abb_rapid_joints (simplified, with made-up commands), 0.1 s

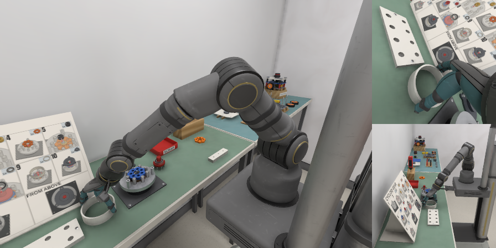R joints -77 39 -28 96 3 15 26, 393 420 24, 0 0 -100, 86 52 0, 81, tips 14 -13 102, 18 94 102, 3 92 104. Torso joints 482. Base. Camera -71 489 453, 67 -63 -39, -68 -73 -1
MoveAbsJ [-77.0,39.0,-28.1,96.4,2.7,14.6,26.2], v10, fine, tool0;
g_MoveTo 80.6;
Set_thumb [13.7,-12.6,102.4];
Set_index [18.3,93.7,101.6];
Set_middle [3.3,92.0,104.0];
Set_torso [481.8];
Set_base [0.0,0.0,0.0];

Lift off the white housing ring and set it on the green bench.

MoveAbsJ [-77.0,35.8,-28.3,97.0,1.6,16.3,24.7], v150, fine, tool0;
Set_thumb [13.7,-17.5,99.9];
Set_index [18.3,99.3,97.6];
Set_middle [3.3,98.0,99.9];
Set_base [0.1,0.1,0.0];
